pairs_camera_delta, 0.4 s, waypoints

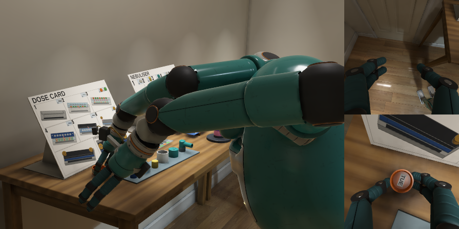R -250 187 1541, -44 84 32, 19 -26 95, 41, tips 0 -30 145, 12 28 146, -12 28 146. L -151 165 926, -59 69 43, 40 -22 89, 65, tips 0 42 146, 12 -40 147, -12 -40 147. Base. Camera 602, 3 -97 -25

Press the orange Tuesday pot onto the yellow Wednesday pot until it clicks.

R: grip=-17 thumb thumb_x=+0 thumb_y=+30 thumb_z=-12 index index_x=+0 index_y=-25 index_z=-8 middle middle_x=+0 middle_y=-24 middle_z=-8 | L: grip=+1 thumb thumb_x=+0 thumb_y=+0 thumb_z=+0 index index_x=+0 index_y=-1 index_z=+0 middle middle_x=+0 middle_y=+0 middle_z=+0 | base forward=+0 left=+0 turn_left=+0.0
